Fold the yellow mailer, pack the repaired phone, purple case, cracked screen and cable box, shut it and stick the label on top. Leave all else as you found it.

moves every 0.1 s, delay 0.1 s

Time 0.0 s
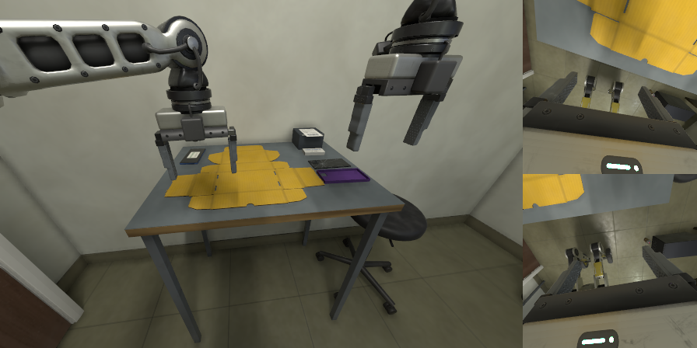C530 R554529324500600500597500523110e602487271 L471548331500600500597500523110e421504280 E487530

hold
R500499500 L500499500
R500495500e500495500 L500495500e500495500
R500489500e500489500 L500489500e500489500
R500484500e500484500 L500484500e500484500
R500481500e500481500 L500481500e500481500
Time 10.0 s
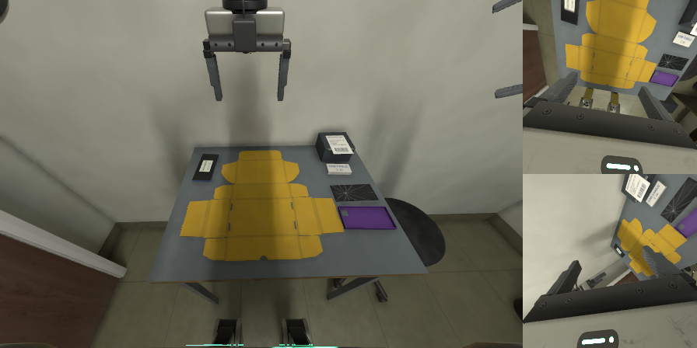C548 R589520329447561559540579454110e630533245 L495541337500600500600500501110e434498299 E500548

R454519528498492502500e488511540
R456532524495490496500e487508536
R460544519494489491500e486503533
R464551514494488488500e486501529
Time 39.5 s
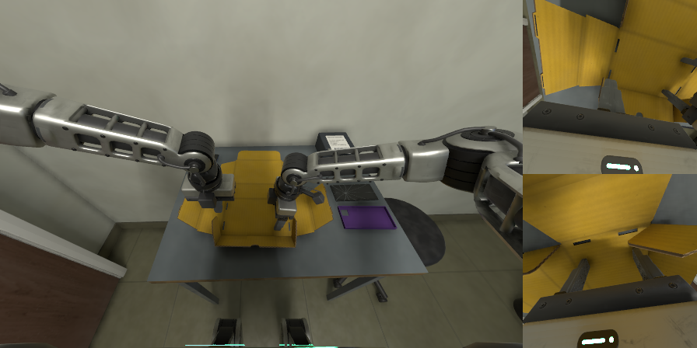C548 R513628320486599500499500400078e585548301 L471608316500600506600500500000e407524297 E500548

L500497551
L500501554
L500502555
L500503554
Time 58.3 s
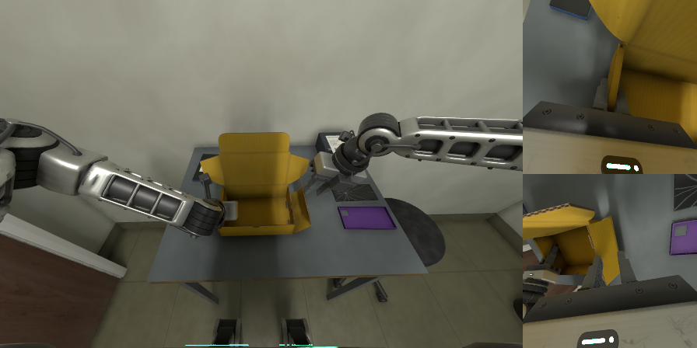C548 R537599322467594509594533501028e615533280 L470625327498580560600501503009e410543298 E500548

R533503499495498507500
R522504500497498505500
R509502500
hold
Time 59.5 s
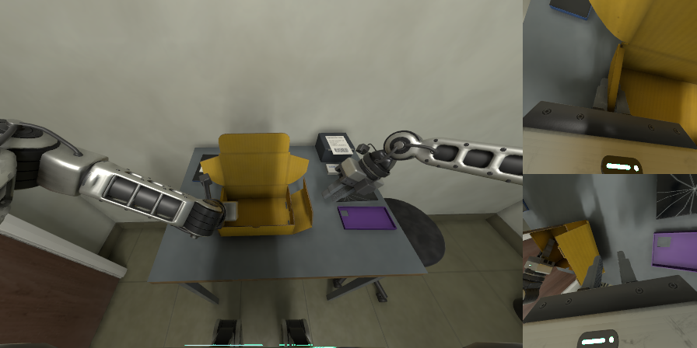C548 R549611324449586498586551503028e620539272 L470626327498580560600501503009e410543298 E500548

R496516500500500502500
R499505500500500501500
R500500501
hold
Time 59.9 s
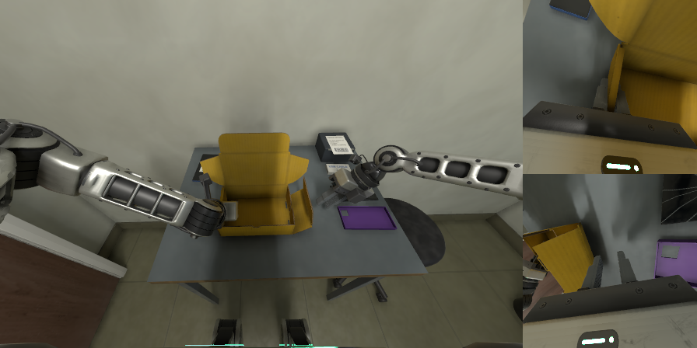C548 R548618324447585498585553503028e618543274 L470626326498580560600501503009e410543298 E500548

hold
hold
R494500500
R487499500
R477493500
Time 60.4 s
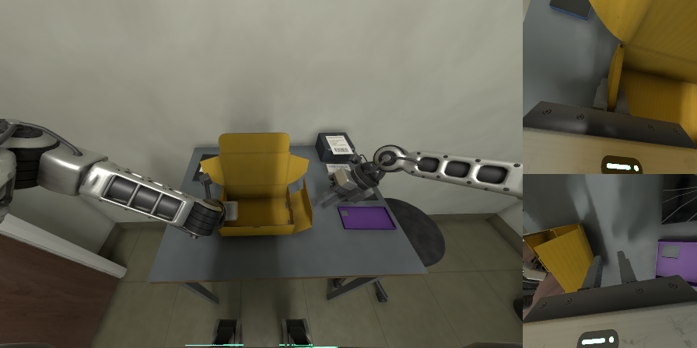C548 R547618324447585498585553502028e618543274 L470626327498580560600501503009e410543298 E500548

R469486500
R468487500
R470493500
R473498501502501500500e488497515
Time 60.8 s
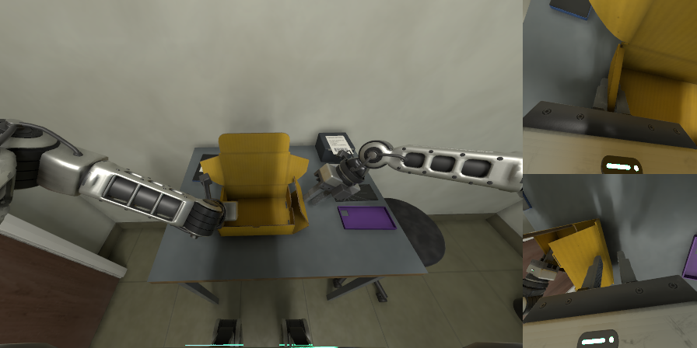C548 R535613324447585498585553502028e614542280 L470626327498580560600501503009e410543298 E500548

R477502502504502499500
R482504505508505496500
R486508509512507492500
R492510510516508486500
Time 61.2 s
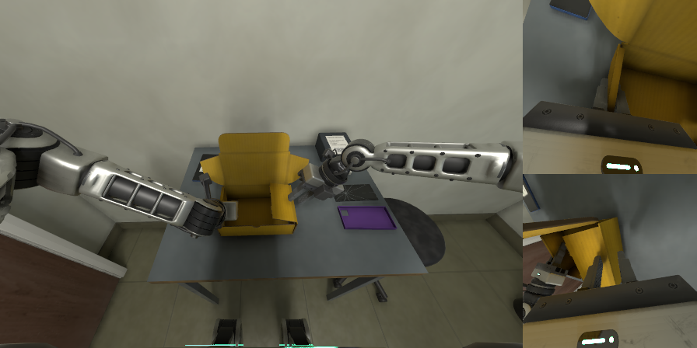C548 R525613324449586503586551503028e609541285 L470625327498580560600501503009e410543298 E500548

R496512509518508480500
R499512507520507476500
R500512504521505475500
R501513502521504478500e462510522
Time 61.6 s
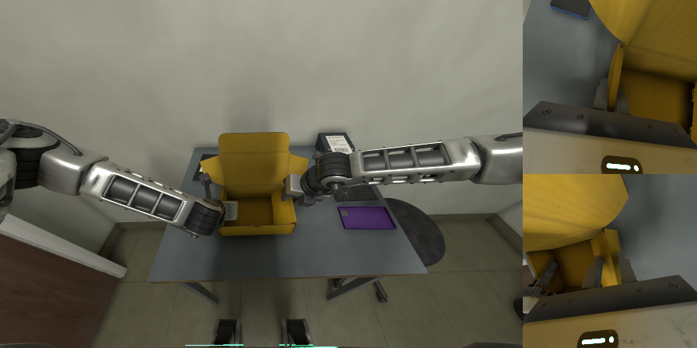C548 R522616328471591529596529503028e600540294 L470625327497580560600501504009e410543298 E500548

R502514501519502481500e463509519
R502514501511501488500e474510511
R502514500504501494500
R503510500
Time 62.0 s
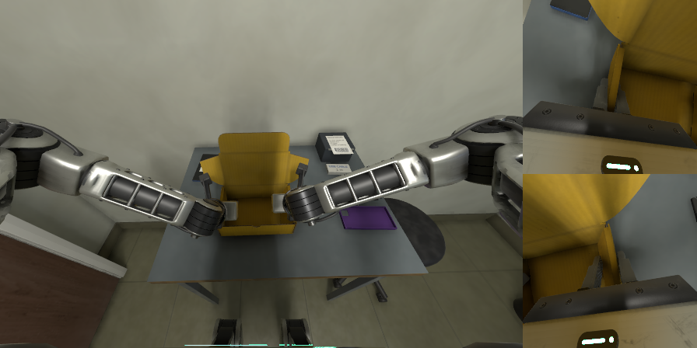C548 R521621328498583556600499503028e586544301 L470625327497580560600500504009e410543298 E500548

hold
hold
hold
R505502500501500498479
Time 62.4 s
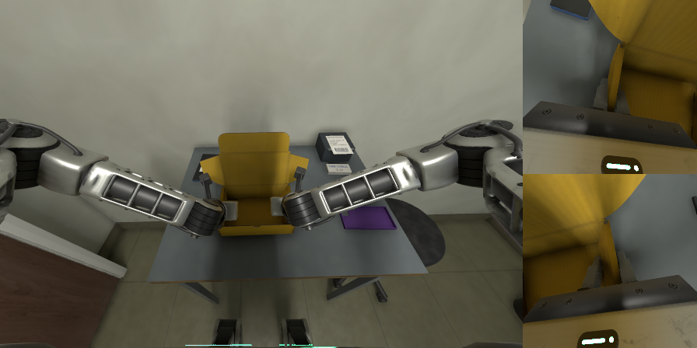C548 R521623328501582558600497503028e585545301 L470625327497580560600500504009e410543298 E500548

R507501500503500497500
R507501501
hold
R501504501500501498500
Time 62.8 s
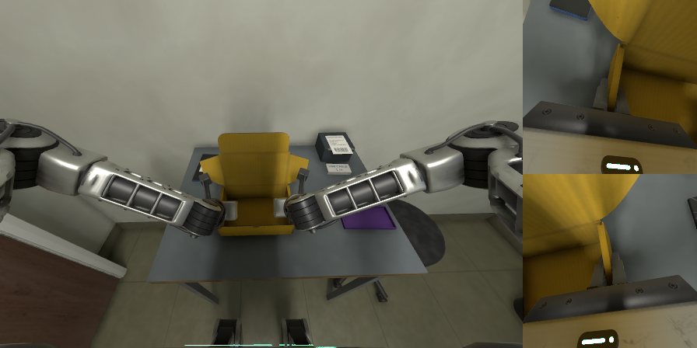C548 R522623328500580560600498504009e586545301 L470625327498580560600501503009e410543298 E500548

R501507501500501500497
R501514501500501501500
R501520501
R501526500499501500504
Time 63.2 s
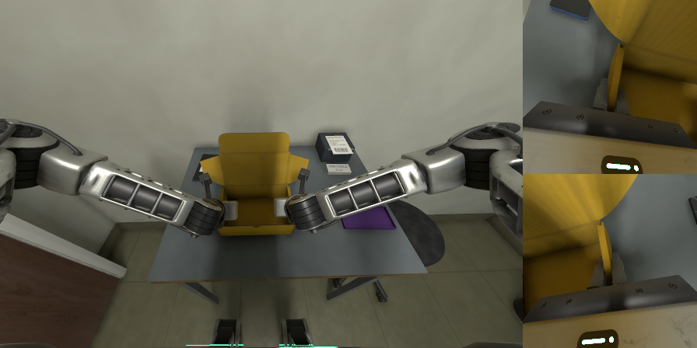C548 R522623329499580560600499503009e587546301 L470626327498580560600501503009e410543299 E500548

R501529500
R502523500
R501519500
R501512500
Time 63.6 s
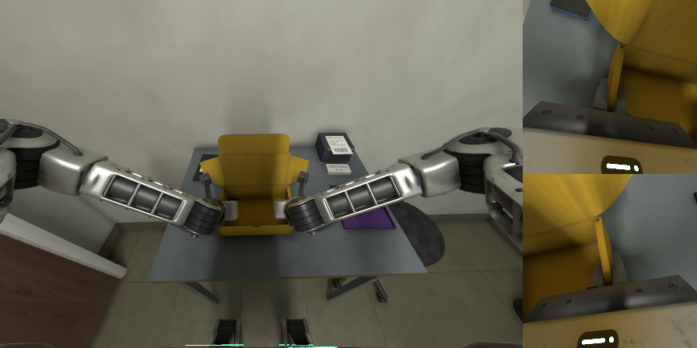C548 R522626329499580560600500503009e586548301 L470626327498580560600501503009e410543299 E500548

R501505500
R501503500
hold
hold
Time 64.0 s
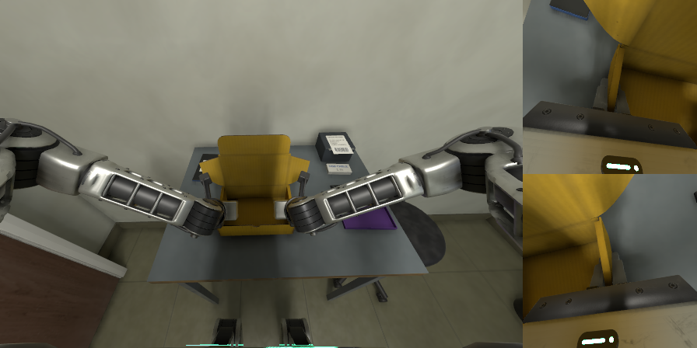C548 R523626328499580560600500503009e587548300 L470625327498580560600501503009e410543298 E500548

R500500500500500500500 L500500500500500500500
hold
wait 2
R500500501500500500519 L500500501500500500540
L500500501500500500540
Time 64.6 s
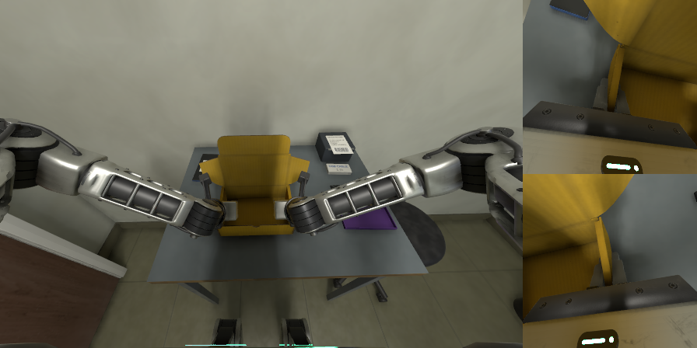C548 R523626328498580560600500503009e587548300 L470625326498580560600500503009e410543298 E500548

L500500500500500500540
L500501500500500500539
hold
hold
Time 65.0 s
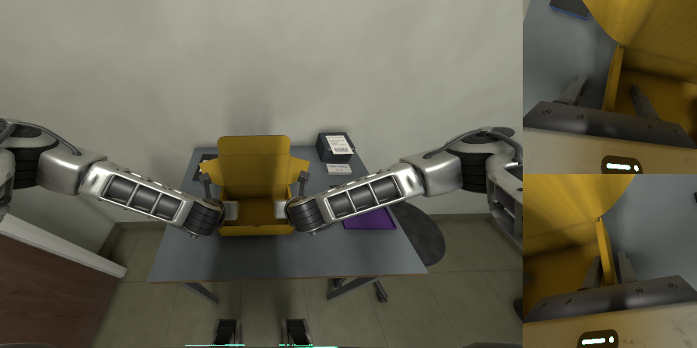C548 R522626328498580560600500503028e587547300 L470625327498580560600500503076e410543298 E500548

L500499500
R501500500 L500497501499501500500
R502499500 L501494501
R501497500 L501488501497500500500
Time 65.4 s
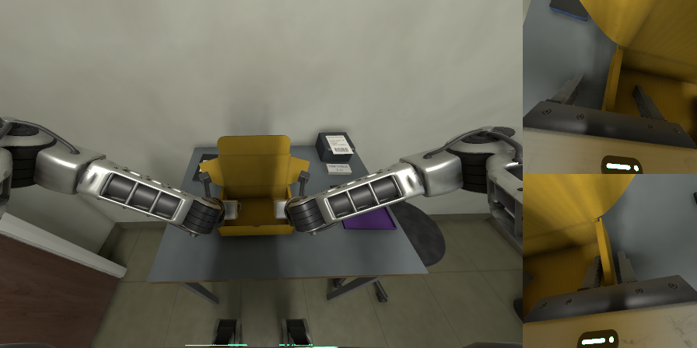C548 R523625328499580560600500503028e587547300 L470624327498580560600500502088e410543298 E500548

R500495500499500500500 L500480500494500500500
R500493500498500500500 L499469500492500500500
R500489500497500500500 L494465497490500500500
R499485500496500500500 L479471492488501500500
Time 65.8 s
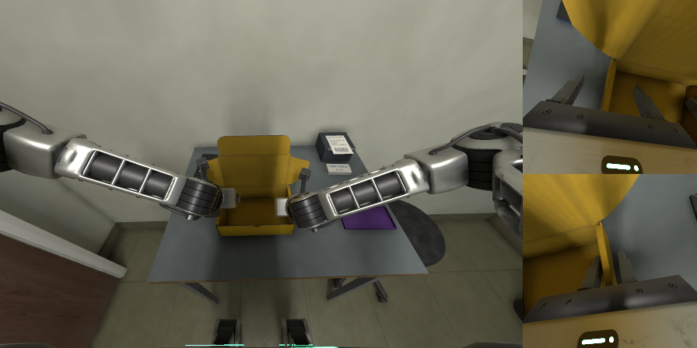C548 R523623328499581558600500503028e588546300 L470616327498585553600501502088e408535297 E500548

R499480500495500500500 L463481486488502500500
R500476500494500499500 L452489481488502500500
R502474499492500499500 L448495485489502501500
R505475497489500500500 L446498498492501501500e462504454
